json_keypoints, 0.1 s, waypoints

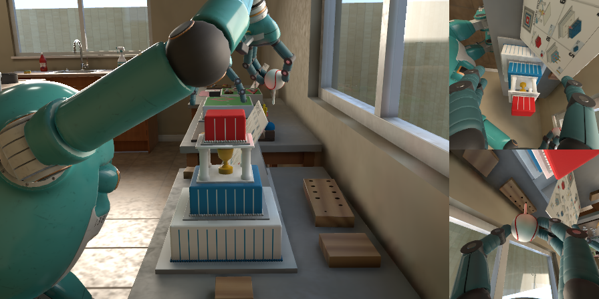R 551 -1 396, 37 35 -86, -73 68 -4, 40, tips 0 -29 145, 12 28 147, -12 29 146. L 439 214 319, -1 -42 -91, 100 -4 0, 126, tips 0 73 146, 12 -72 147, -12 -72 147. Base. Camera 342 -928 474, 10 96 -26, 99 -10 -2
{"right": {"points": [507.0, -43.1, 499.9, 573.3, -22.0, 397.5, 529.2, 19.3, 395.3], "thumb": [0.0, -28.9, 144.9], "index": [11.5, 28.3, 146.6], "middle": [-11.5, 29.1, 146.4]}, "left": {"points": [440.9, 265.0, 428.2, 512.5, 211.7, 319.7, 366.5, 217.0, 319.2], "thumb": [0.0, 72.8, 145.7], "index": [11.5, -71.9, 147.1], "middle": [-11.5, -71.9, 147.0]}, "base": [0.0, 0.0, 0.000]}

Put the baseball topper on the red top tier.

{"right": {"points": [441.0, -51.0, 522.3, 501.2, -26.0, 419.0, 467.0, 5.3, 417.0], "thumb": [0.0, -19.8, 142.7], "index": [11.5, 20.2, 144.8], "middle": [-11.5, 21.2, 144.6]}, "left": {"points": [440.6, 264.8, 428.7, 512.2, 211.6, 320.1, 366.2, 216.8, 319.6], "thumb": [0.0, 72.9, 145.8], "index": [11.5, -71.8, 147.1], "middle": [-11.5, -71.8, 147.1]}, "base": [0.0, -0.3, 0.000]}
